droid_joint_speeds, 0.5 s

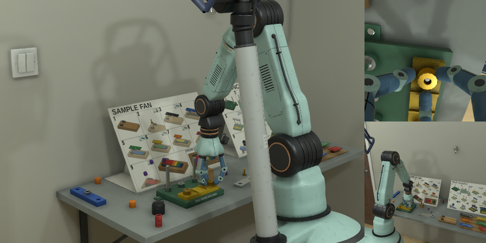R joints 6 5 134 2 30 -163, 304 -35 53, 0 0 -100, -91 41 0, 30, tips 0 -23 146, 20 12 147, -20 12 147. Torso joints 187. Base. Camera -838 1209 685, 69 -68 -25, -70 -71 0

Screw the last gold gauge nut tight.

[0.00, 0.00, 0.00, -0.01, 0.00, 1.09, 0.95, 0.000, 0.016, -0.008, -0.021, -0.012, -0.013, 0.020, -0.013, -0.011, 0.000, 0.000, 0.000, 0.000]
